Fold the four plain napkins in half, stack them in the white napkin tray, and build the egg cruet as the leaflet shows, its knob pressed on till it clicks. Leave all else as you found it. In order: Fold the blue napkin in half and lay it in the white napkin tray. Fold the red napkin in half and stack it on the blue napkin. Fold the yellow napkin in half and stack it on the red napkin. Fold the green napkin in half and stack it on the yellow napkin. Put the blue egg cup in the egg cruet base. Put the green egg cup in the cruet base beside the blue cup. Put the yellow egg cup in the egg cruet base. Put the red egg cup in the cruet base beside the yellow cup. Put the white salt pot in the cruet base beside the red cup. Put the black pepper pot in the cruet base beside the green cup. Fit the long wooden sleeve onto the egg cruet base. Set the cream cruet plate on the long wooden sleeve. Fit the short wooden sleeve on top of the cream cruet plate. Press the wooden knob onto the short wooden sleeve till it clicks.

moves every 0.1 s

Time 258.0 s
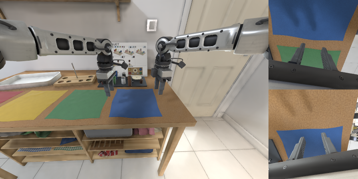C532 R531565351500600500513500401044e580501298 L468567350500600500490500401044e429503289 E493531

R501513511500514500500 L506509514500488500500
R501509508500510500500 L504506510501491500500
R500505504 L502503505
hold
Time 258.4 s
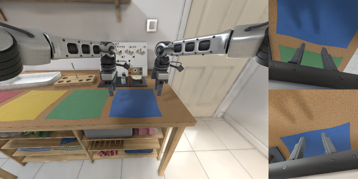C532 R531569354500600500500500400044e578503300 L470569353500600500500500400044e433506292 E493531

hold
R499504500 L501503500
R498508500 L501507499
R498513500 L502513499499499500500
R497515499 L502516499
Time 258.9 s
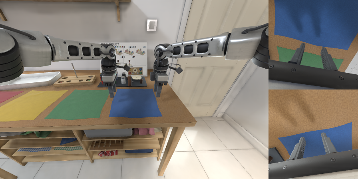C532 R531572354500600500501500400044e578504300 L470572353500600500501500400044e433508292 E493531

R496517499 L503517499
R496517499 L503516498
R497514500500499500500 L502513498
R498509500 L501510499
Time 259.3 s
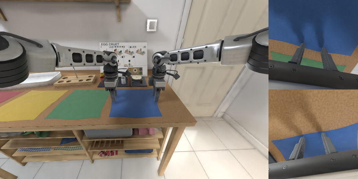C532 R529579353500600500501500400044e577507302 L472578353500600500501500400044e433510293 E493531

R499505500 L500505499500499499500
L500502500
L501500500500500500500
L501500500
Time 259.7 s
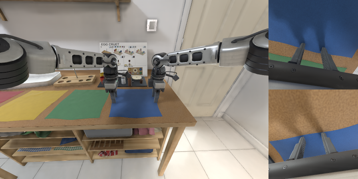C532 R529580353500600500502500400044e577508302 L472580352500600500502500400044e433511293 E493531

hold
R500500500 L499501500
R500501500 L500502500
L500502500
